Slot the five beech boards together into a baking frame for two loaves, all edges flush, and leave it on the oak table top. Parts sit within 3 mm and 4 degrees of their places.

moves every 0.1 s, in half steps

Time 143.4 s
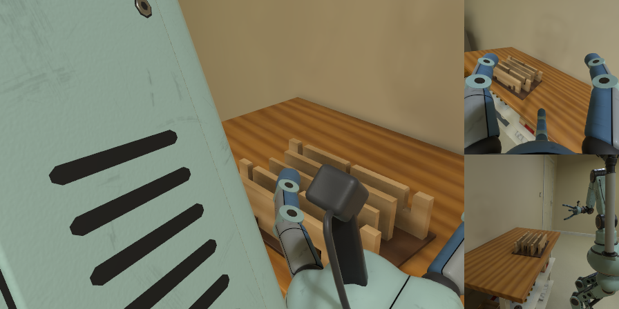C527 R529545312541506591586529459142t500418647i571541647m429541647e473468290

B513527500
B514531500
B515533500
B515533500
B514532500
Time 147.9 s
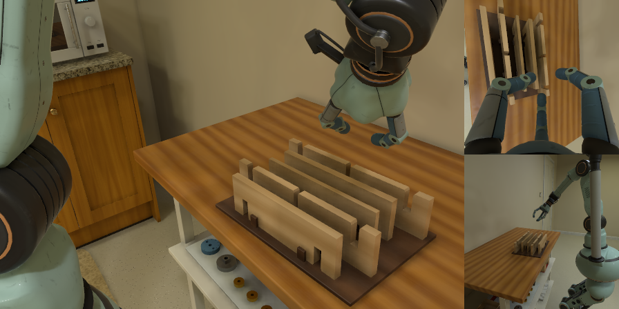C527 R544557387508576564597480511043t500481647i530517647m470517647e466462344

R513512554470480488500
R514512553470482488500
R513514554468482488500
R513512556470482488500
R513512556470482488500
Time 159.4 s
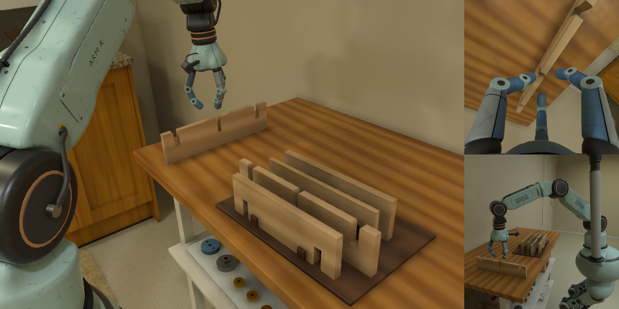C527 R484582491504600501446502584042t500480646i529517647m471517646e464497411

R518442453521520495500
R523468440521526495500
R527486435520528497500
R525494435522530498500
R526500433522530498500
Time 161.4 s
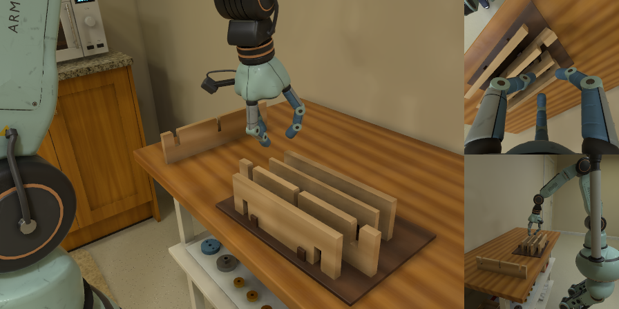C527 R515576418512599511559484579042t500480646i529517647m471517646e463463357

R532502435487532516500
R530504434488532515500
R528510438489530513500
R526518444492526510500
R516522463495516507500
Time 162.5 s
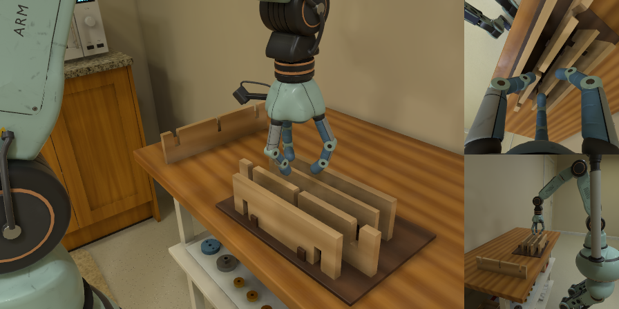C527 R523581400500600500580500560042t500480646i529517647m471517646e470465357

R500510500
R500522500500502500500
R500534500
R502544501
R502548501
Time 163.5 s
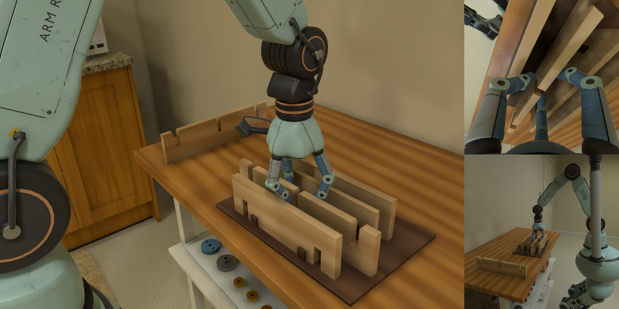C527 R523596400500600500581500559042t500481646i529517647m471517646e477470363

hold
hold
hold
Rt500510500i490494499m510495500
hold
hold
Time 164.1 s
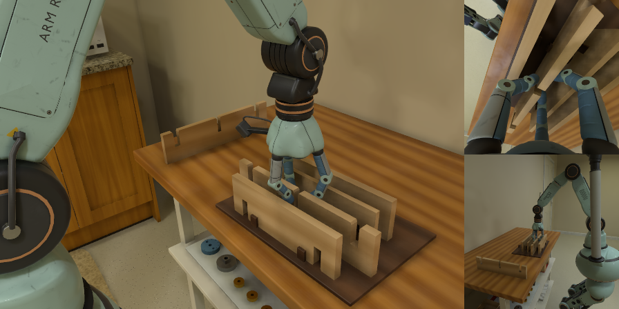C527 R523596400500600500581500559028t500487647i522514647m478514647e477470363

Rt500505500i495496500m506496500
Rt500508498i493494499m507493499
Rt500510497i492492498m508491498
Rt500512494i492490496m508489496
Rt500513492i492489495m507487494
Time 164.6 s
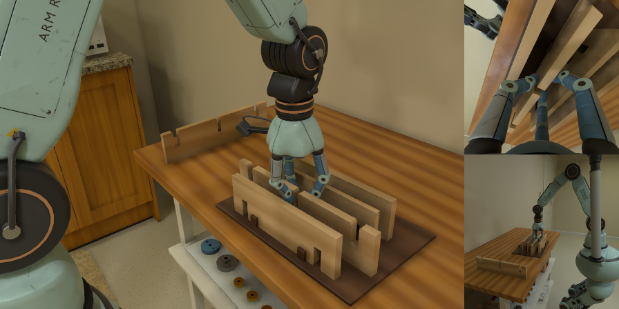C527 R523596400500600500581500559023t500488648i519513648m481513648e477470363

Rt500515490i493488494m505487494
hold
hold
hold
R500488500
R500474500
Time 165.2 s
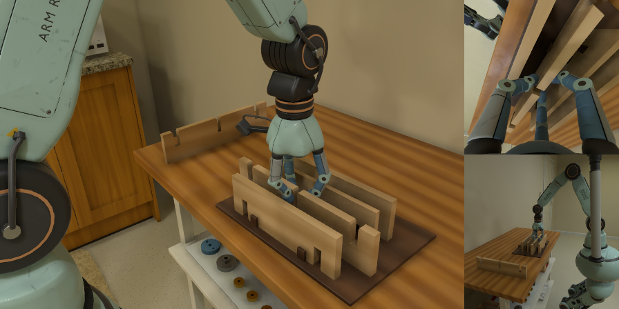C527 R523595400500600500581500559022t500487647i518512646m481512646e477470363

R502450501
R502428501
R499416504500496500500
R498412512500490500500
R492428527499480502500
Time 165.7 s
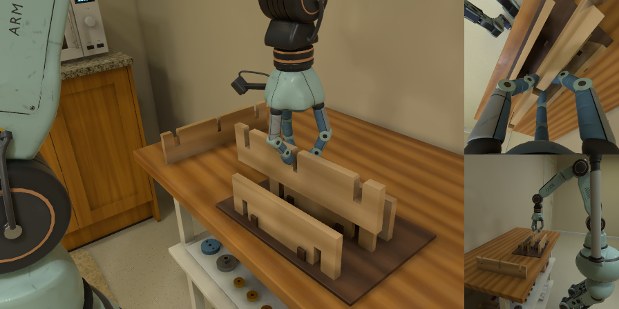C527 R523575402500600500578500563022t500487647i518512646m481511646e468464356

R491448539499470502500
R490468548500464500500
R488482547500462500500
R486492546500462500500
R488496547500464500500
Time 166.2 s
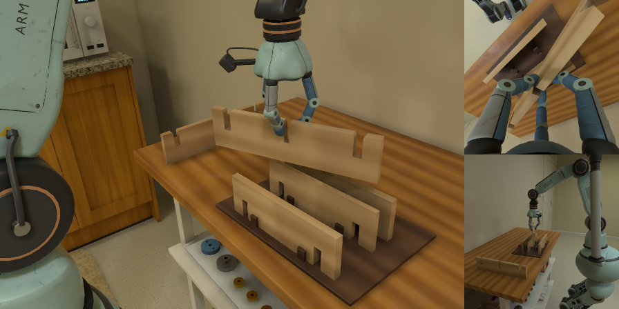C527 R520568414500600500552500585022t500487647i518512646m481511646e467465358

R488500549500462500500
R488500547500462500500
R488498547502462501500
R486500546502464501500
R488500547500464500500
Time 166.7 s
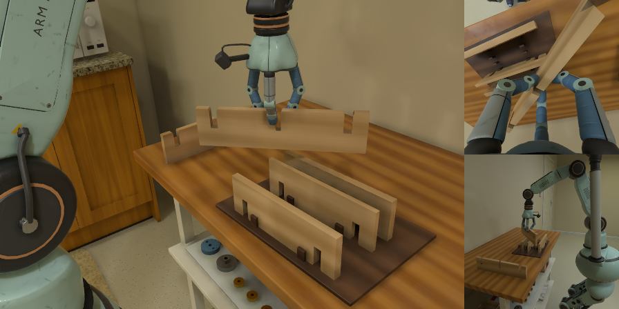C527 R517568425499600500523500597022t500487647i518512646m481511646e469467365

R488500547500462500500
R488498547500462500500
R486498548503462499500
R488498547503464499500
R489500545500464500500
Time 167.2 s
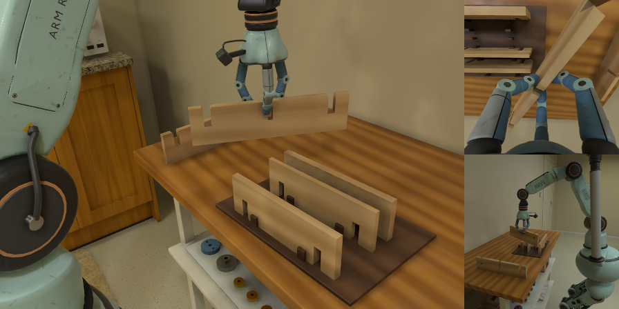C527 R513568440500600500484500599022t500487647i518512646m481511646e471470372

R488504547500462500500
R488510547500462500500
R486516546500464500500
R487528544502464501500
R489552541503468499500
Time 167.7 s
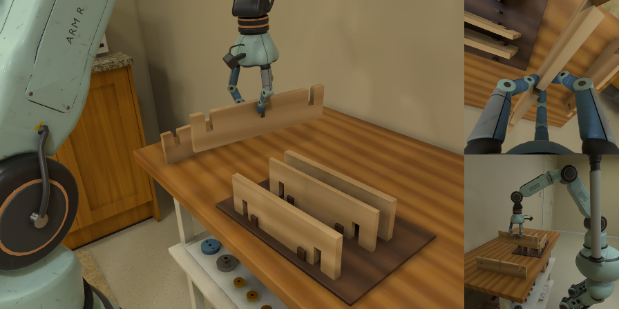C527 R510574452499600500452500588022t500487647i518512646m481511646e473475381

R491570533501474498500
R495576518500486500500
R498570506
R498552499
R498528499
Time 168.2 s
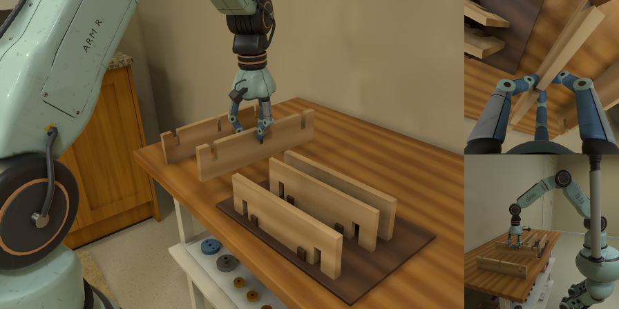C527 R509591456500600500444500583022t500487647i518512646m481511646e476483390

R501514498
R501506498
hold
R500498500500498500500
hold
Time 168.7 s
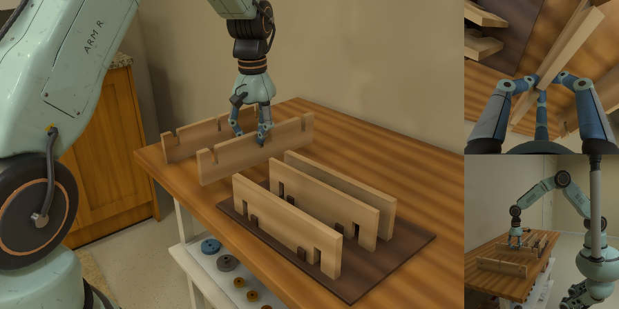C527 R509593456500600500444500583022t500487647i518512646m481511646e476483391

hold
hold
R497504501499500497500
R497512501498498495500
R497518501496498494500
R497518501495498496500
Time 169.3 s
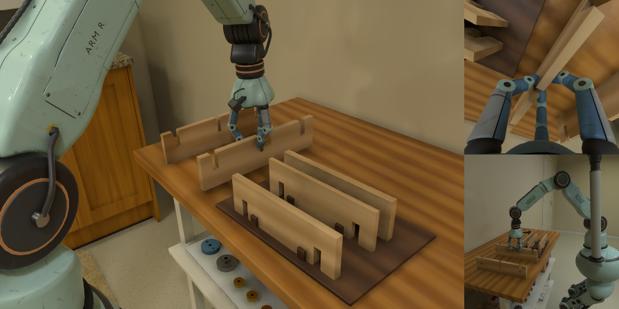C527 R509596456503600498443503582022t500487647i518512646m481511646e476484392

R499516502
R500512500
R500506500
hold
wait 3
Rt500487499i510505499m490506499
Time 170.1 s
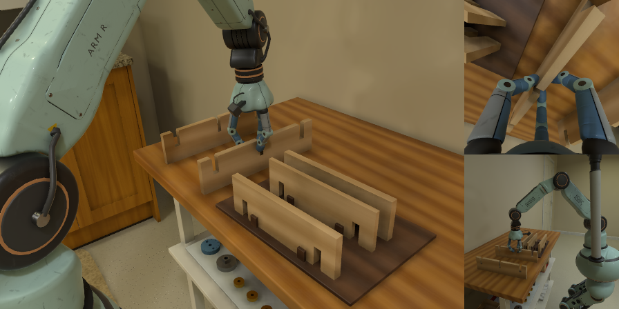C527 R509598456503600497442504582022t500487647i518512646m481511646e476486394

Rt500490497i508504498m492505498
Rt500490497i508505498m492505498
Rt500496500i510507500m492505500
Rt500501502i506503502m496502502
Rt500504502i503501502m499501502
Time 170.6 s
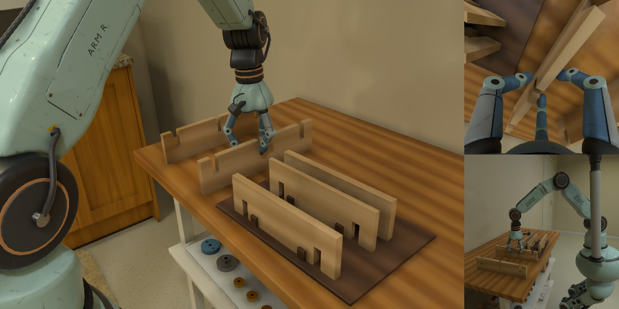C527 R509598456503600497442504582047t500476645i530519645m470517645e476486394

Ri500499502
Rt500503501
Ri499499501
Rt500501500i499499500
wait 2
R500490500
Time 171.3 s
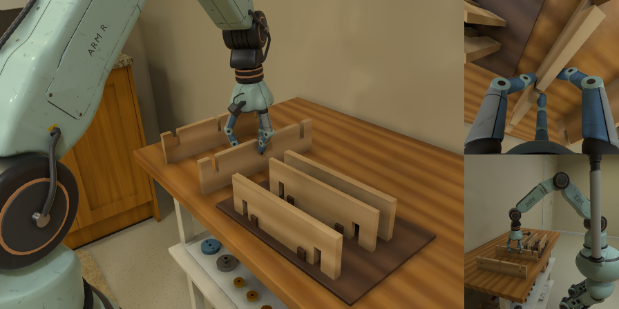C527 R509598456503600497442504582042t500481646i529517647m471517646e476486394

R500476500
R501452498
R501434496500502500500
R502426484500510504500
R503432469503520510500
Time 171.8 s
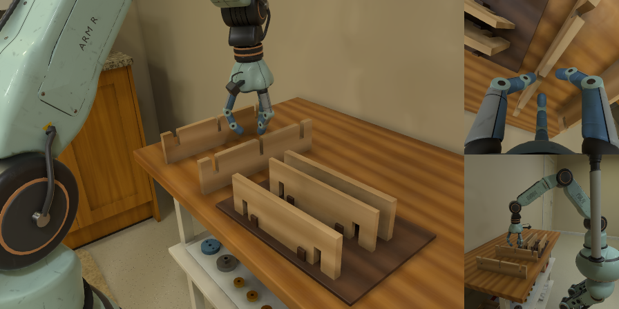C527 R509587455503600497443504582042t500481646i529517647m471517646e474480388

R508452458504528512500
R508474452503532514500
R509490448502534516500
R508498447502534516500
R508500447502534516500
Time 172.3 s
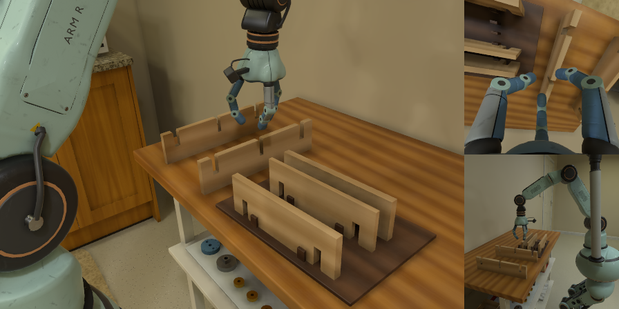C527 R510578442489599502471495596042t500481646i529517647m471517646e475474377

R507500449502534516500
R507500449502534516500
R508500447502534516500
R508502447502534516500
R508500447503534514500
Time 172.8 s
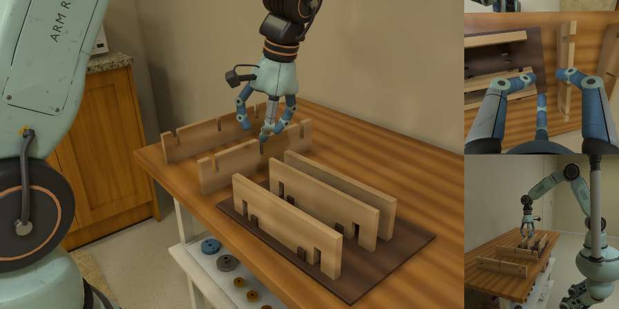C527 R512578429478597510501490600042t500481646i529517647m471517646e476471368

R508500447503534514500
R508500447502534516500
R508502447502532516500
R507502449503532514500
R506500446503534514500
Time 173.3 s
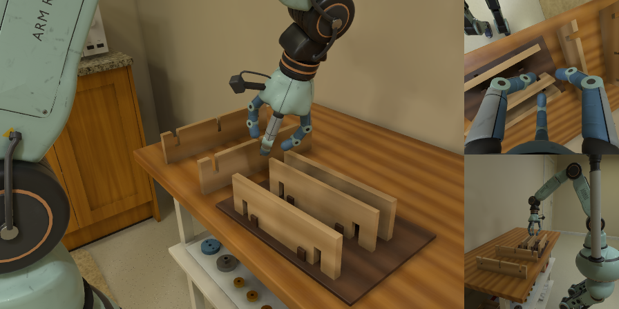C527 R513578414469592523537489592042t500481646i529517647m471517646e476468360

R506500446502534516500
R506500446502534516500
R505502448502532516500
R505504448503532514500
R506506446503534514500
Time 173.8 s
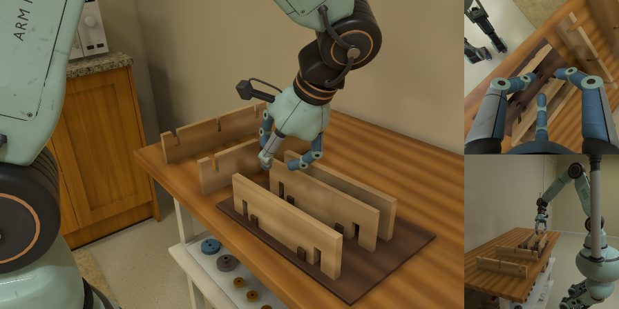C527 R515578400465586537565494576042t500481646i529517647m471517646e476467353

R505512448503532514500
R505518455503530514500
R503522471501520509500
R502522484500510504500
R500512494499502502500
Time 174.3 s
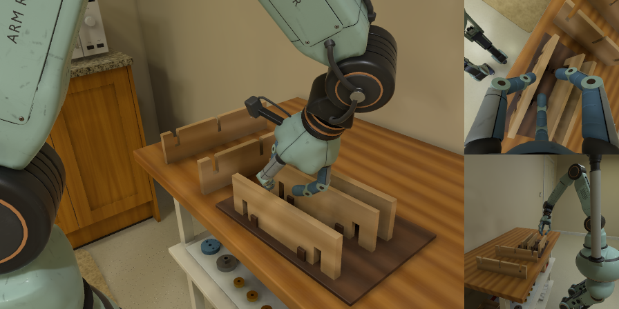C527 R516582391466582547581499559042t500481646i529517647m471517646e479468349

hold
hold
hold
hold
R501510503
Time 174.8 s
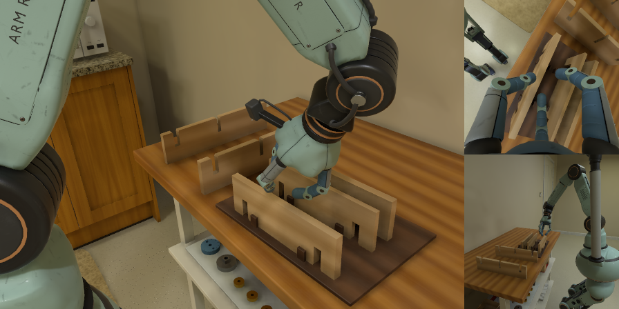C527 R516583390466582546580500559042t500481646i529517647m471517646e479468349

R500522504499500502500
R499534504
R499542502
R500542500
R500542500
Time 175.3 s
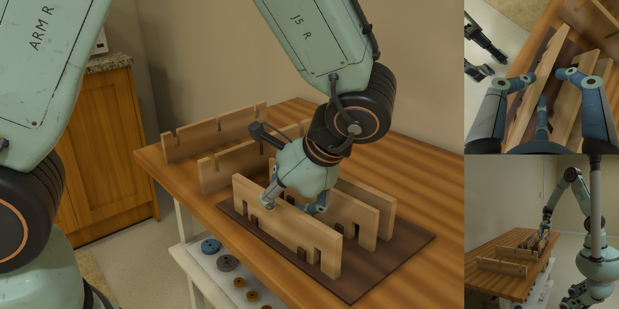C527 R516593391465582546580501559042t500481646i529517647m471517646e486472351

R500536500
R500526500
R500514500
hold
hold
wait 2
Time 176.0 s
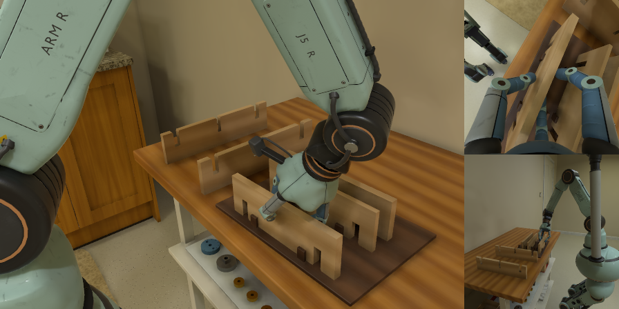C527 R516598391465582546580501559042t500481646i529517647m471517646e490475352

Rt500509500i490494500m510494500
hold
Ri492495500m508495500
Rt500505500i495497500m507495500
Rt500508498i494495499m508493499
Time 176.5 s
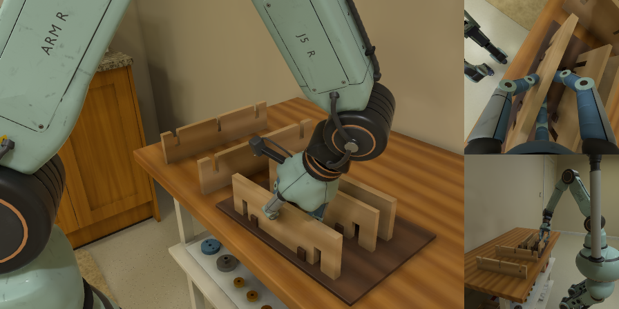C527 R516598391465582546580501559026t500487648i521514648m479514648e490475352

Rt500511497i493493498m509491498
Rt500513495i492491496m508490496
Rt500514493i493490495m507488495
Rt500515490i494488494m505488494
hold
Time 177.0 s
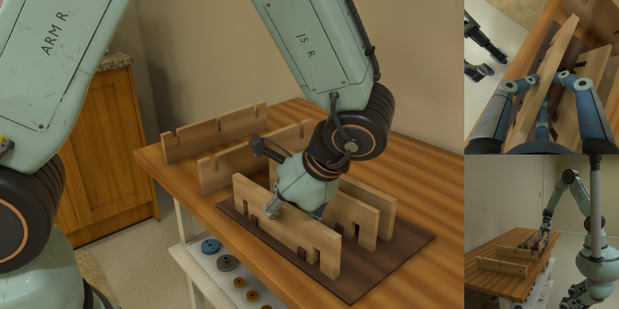C527 R516598391465582546580501559022t500488648i519512646m481513647e490475352

hold
hold
R500488500
R500474500
R500452500
R500432500
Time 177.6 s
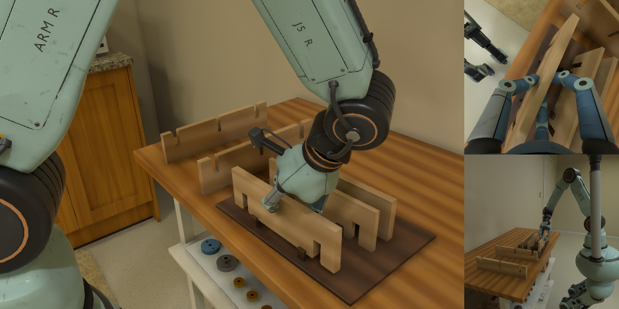C527 R516592391465582546580501559022t500488647i519512646m481512646e486472351

R496416505
R491414513
R477426536
R464442559
R451466577
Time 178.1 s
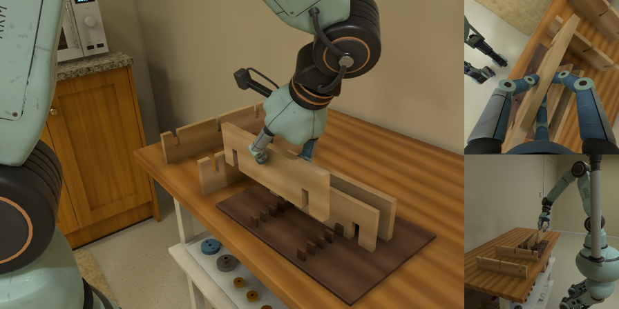C527 R511572399465582546580501559022t500488647i519512646m481512646e470464350

R443488587502502501500
R441498591
R441500591502502501500
R441500591501502498500
R439500592
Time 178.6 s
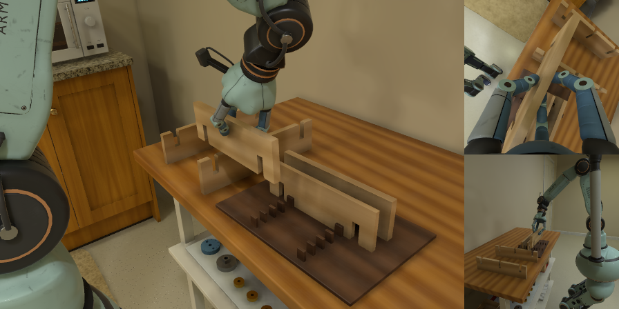C527 R497571420466582546581501559022t500488647i519512646m481512646e465463353

R439500592502502501500
R441500593502504501500
R443500592
R444502590
R448510579
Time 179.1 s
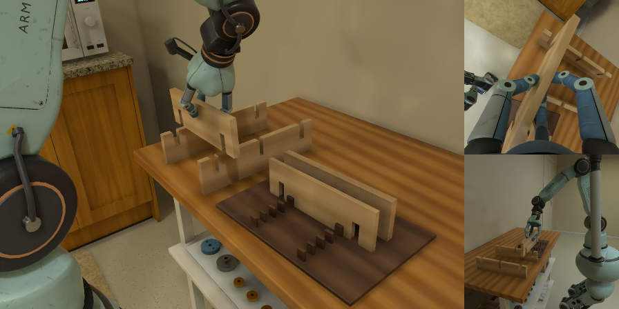C527 R479571447467582546582501557022t500488647i519512646m481512646e464464361

R458516565503502499500
R476516540
R489516517
R497512507
R499508504
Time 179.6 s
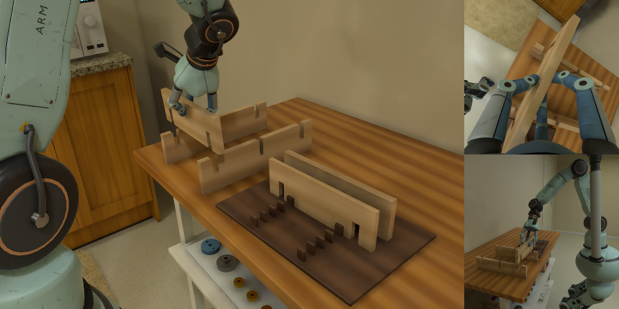C527 R473575457468582547583500556022t500488647i519512646m481512646e465467368

hold
hold
hold
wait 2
R498506499499498504500
R497516501496498505500
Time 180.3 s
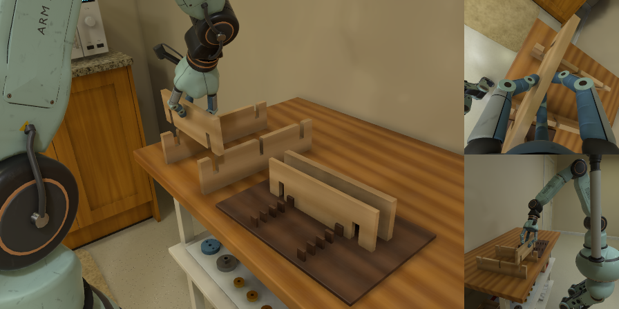C527 R472576457467582547582501557022t500488647i519512646m481512646e466467369

R499526502496498505500
R499532502497498503500
R499536502
R500536500
R501534498
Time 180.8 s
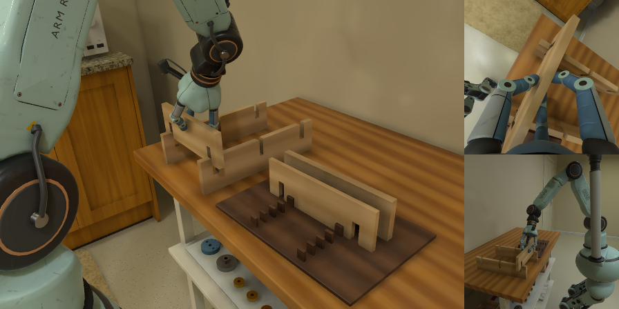C527 R472585458464582545582504558022t500488647i519512646m481512646e469471375

R501532498
R500526500
R498524499
R499528497
R499534497
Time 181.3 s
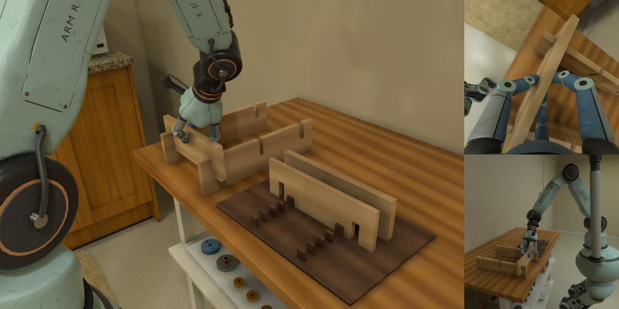C527 R472593458465582545582504558022t500488647i519512646m481512646e472474380

R500534500
R500530500
R500522500
R501514498
R501508498
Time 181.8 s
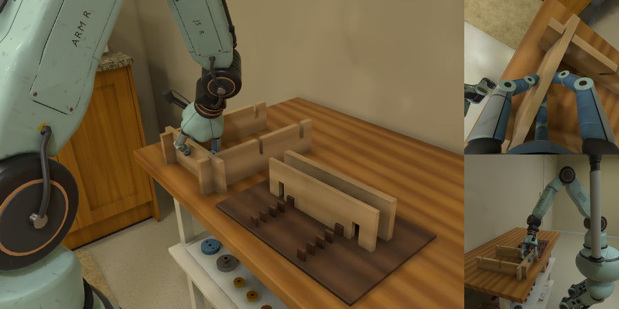C527 R472600458464582545582504558022t500488647i519512646m481512646e474478384

hold
hold
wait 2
Rt500487500i510506500m490506500
Rt500490497i509505498m492505498
Rt500490497i508505498m492505498
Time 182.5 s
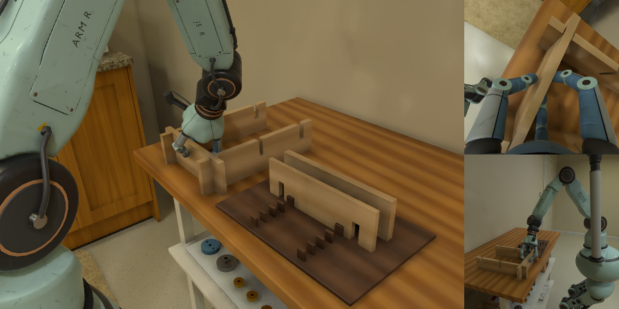C527 R472600458465582545582504558035t500480646i524515645m476515645e475478384

Rt500496500i508505500m492505500
Rt500501502i504502502m496502502
Rt500503502i502500502m498500502
Rt500504501
Ri499499501
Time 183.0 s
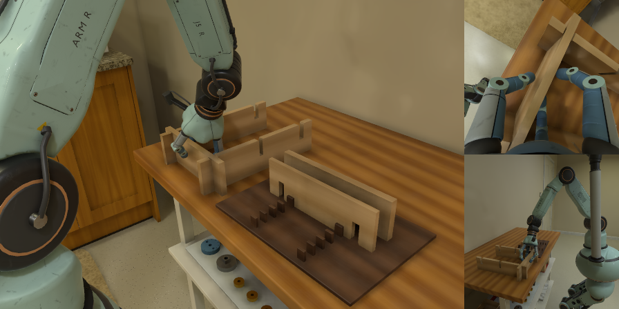C527 R472600458465582545582504558044t500480646i530518646m470518646e474478384

Ri499499501
hold
hold
R500490500
R500476500
R499454502
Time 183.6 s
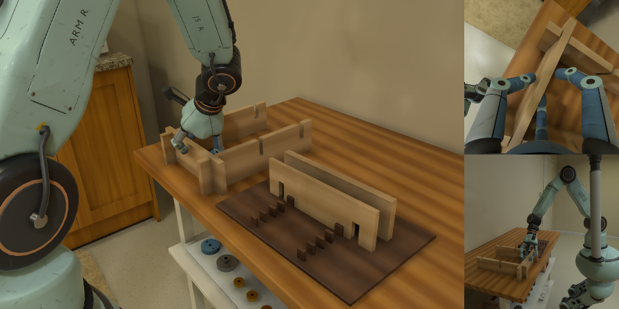C527 R472597458464582545582504558042t500481647i529517647m470517646e474477383

R500434500
R509422493
R522422481
R546442460
R567466442500498500500
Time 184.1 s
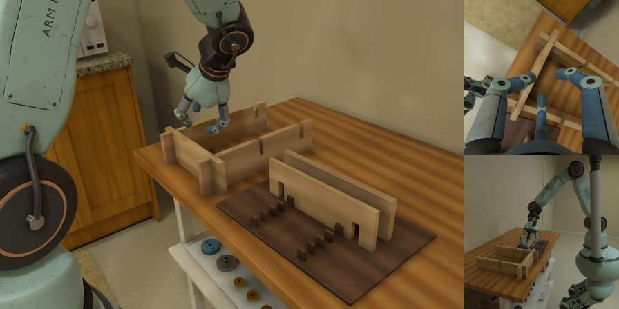C527 R479579451465582545582504558042t500481647i529517647m470517646e469469370

R579486434
R580498432
R582502431501500498500
R583502429
R583502429501498498500
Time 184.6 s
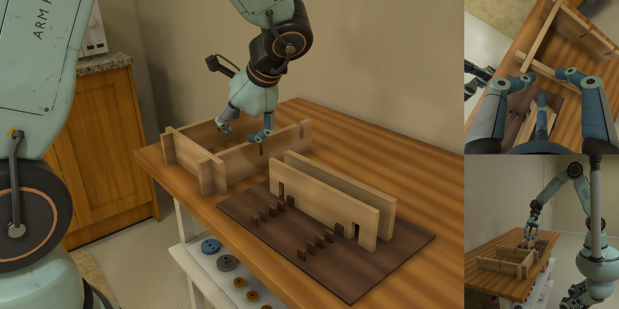C527 R501578433465582546581502558042t500481647i529517647m470517646e474468362

R584502427
R583502429
R583502429501500498500
R583502429
R578504431501498498500
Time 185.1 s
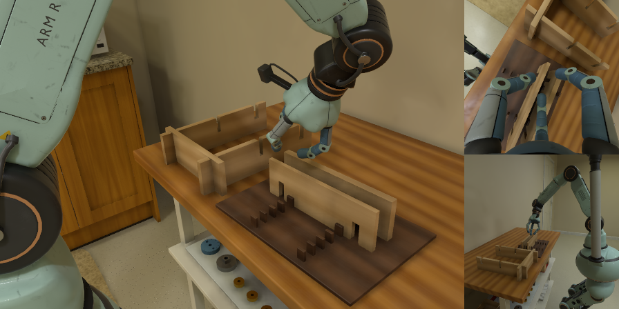C527 R523578413465581547581501559042t500481647i529517647m470517646e483471358

R570512441
R555520453
R535522471
R516520487
R505514498499500497500
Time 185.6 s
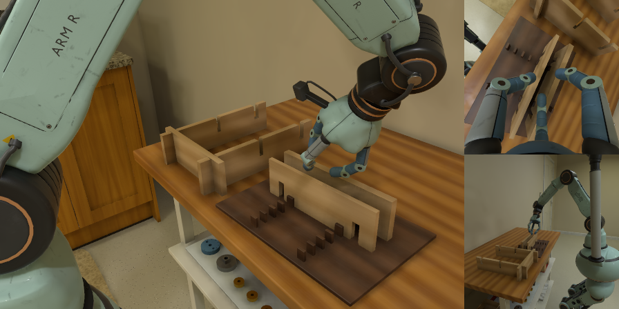C527 R534582404465581546580500559042t500481647i529517647m470517646e491476356

R500506500
hold
hold
hold
R500510500499500502500
R500522500
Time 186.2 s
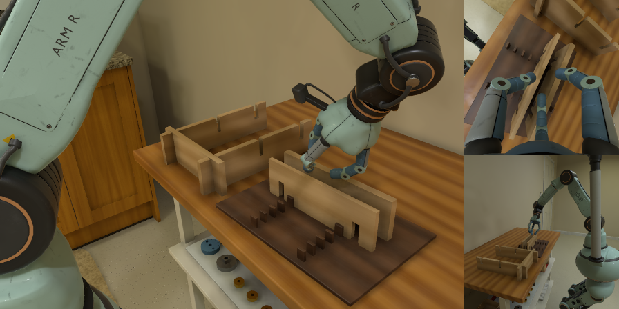C527 R534584404466582546580500559042t500481647i529517647m470517646e492477356

R500534500501500503500
R497540501
R500542500
R500542500
R500536500
